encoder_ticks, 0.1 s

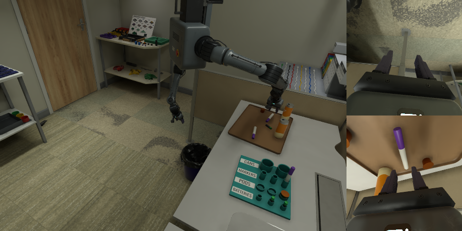R joints 79 50 -108 84 -35 -5 90, 601 -290 802, 39 24 -89, -52 85 0, 40. L joints 8 19 -125 58 34 -61 131, 69 224 441, 42 28 -87, -56 83 0, 60. Torso joints 404. Base. Camera -517 -1295 1581, 27 79 -56, 96 -29 4
2943,2617,816,3004,1647,1989,3074,40,2135,2268,627,2704,2437,1349,3536,60,404,0,0,2048

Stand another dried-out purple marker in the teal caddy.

2896,2610,813,2978,1693,1992,3047,40,2135,2268,627,2704,2437,1349,3536,60,404,0,0,2048
